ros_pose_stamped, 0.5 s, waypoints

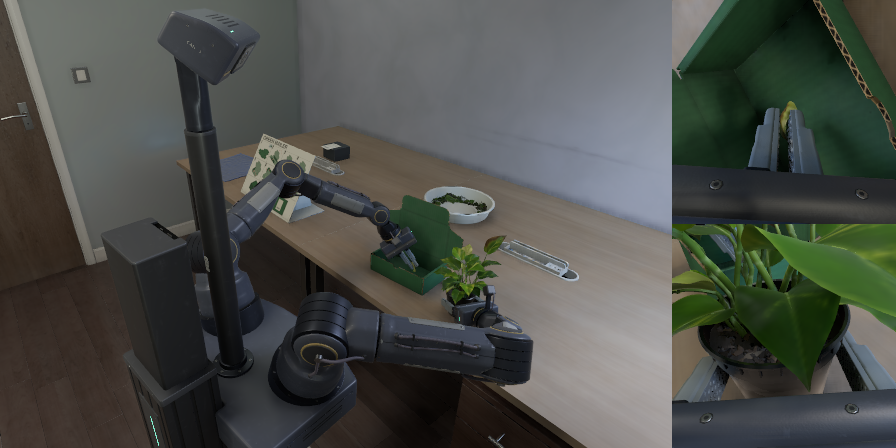R 627 -194 36, 49 84 -25, 86 -51 -1, 80. L 682 14 47, 36 -44 -82, -63 53 -56, 7. Base. Camera -382 -672 848, 63 62 -46, 70 -71 0
right_pose: {position: {x: 0.6274, y: -0.1936, z: 0.0364}, orientation: {x: -0.687, y: -0.391, z: -0.530, w: 0.307}}
right_gripper: {position: 0.0805}
left_pose: {position: {x: 0.6820, y: 0.0136, z: 0.0471}, orientation: {x: -0.390, y: 0.872, z: -0.285, w: 0.080}}
left_gripper: {position: 0.0071}
base: {forward: 0.0000, left: 0.0000, turn_left: 0.000}

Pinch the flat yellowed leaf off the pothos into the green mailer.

right_pose: {position: {x: 0.6271, y: -0.1934, z: 0.0371}, orientation: {x: -0.687, y: -0.392, z: -0.530, w: 0.306}}
right_gripper: {position: 0.0700}
left_pose: {position: {x: 0.6822, y: 0.0130, z: 0.0436}, orientation: {x: -0.391, y: 0.872, z: -0.283, w: 0.081}}
left_gripper: {position: 0.0341}
